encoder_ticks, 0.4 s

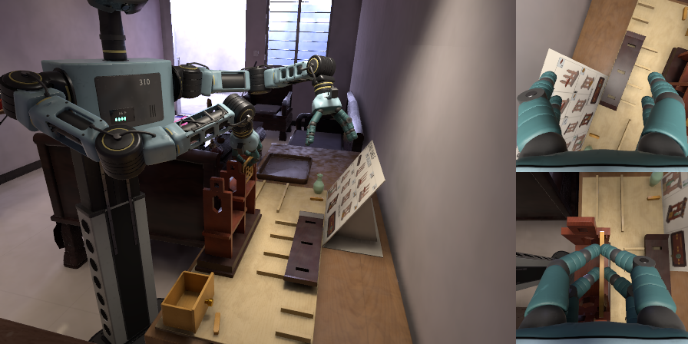R joints 67 -11 -71 76 83 -76 54, 345 246 279, -26 52 -81, 90 43 -1, 0, tips 19 -8 130, 19 5 130, -19 7 132, -19 -7 132. L joints 81 72 -67 91 -85 77 -119, 560 369 363, 40 -27 -88, -70 -70 -10, 112, tips 19 66 131, 19 -66 131, -19 -67 131, -19 66 131. Torso joints 842. Base. Camera 945 -483 628, -56 73 -39, 78 62 3
2807,1927,1237,2911,2987,1183,2663,0,19,-8,130,19,5,130,-19,7,132,-19,-7,132,2972,2868,1283,3080,1085,2920,697,112,19,66,131,19,-66,131,-19,-67,131,-19,66,131,842,0,0,2048

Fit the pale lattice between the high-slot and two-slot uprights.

2793,1929,1228,2907,2979,1194,2654,0,19,-7,129,19,1,129,-19,1,129,-19,-1,129,2972,2868,1283,3080,1085,2920,698,112,19,66,131,19,-66,131,-19,-66,131,-19,66,131,842,0,0,2048
